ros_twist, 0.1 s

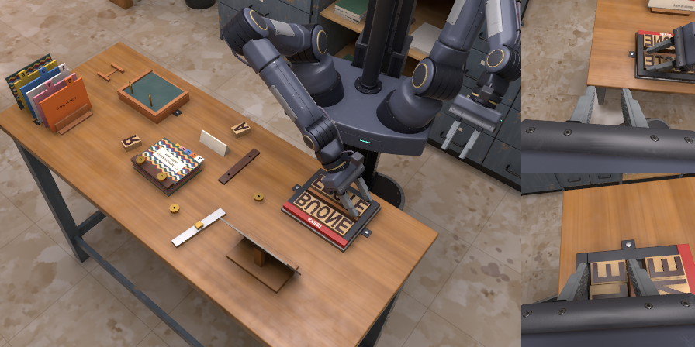R 465 123 44, 18 64 -74, 96 -28 0, 55. L 343 296 216, 62 -17 -76, -27 -96 0, 36. Base. Camera 1305 212 1143, -58 -26 -77, -41 91 0

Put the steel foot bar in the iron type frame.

right_twist: {linear: {x: 0.000, y: 0.000, z: 0.030}, angular: {x: 0.00, y: 0.00, z: 0.00}}
right_gripper: {position: 0.064}
left_twist: {linear: {x: 0.000, y: 0.000, z: 0.000}, angular: {x: 0.00, y: 0.00, z: 0.00}}
left_gripper: {position: 0.036}
cmd_vel: {linear: {x: 0.000, y: 0.000}, angular: {z: 0.00}}
